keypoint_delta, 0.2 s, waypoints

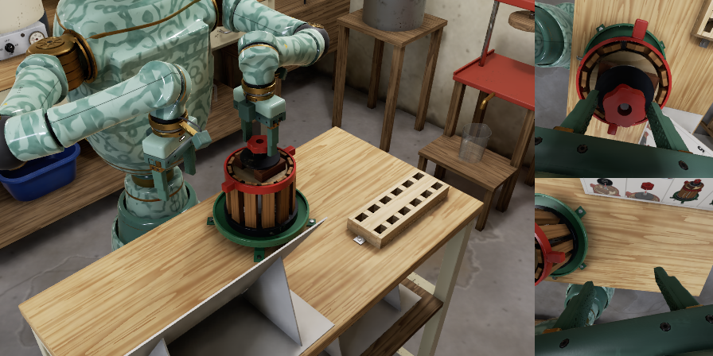R -179 668 849, 0 100 0, -46 0 -89, 80. L -21 686 1005, 0 100 0, 70 0 -72, 66. Base. Camera 921, 0 61 79, 100 1 0

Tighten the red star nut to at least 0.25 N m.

R500500500 L500500499523499539478499463 B500500500
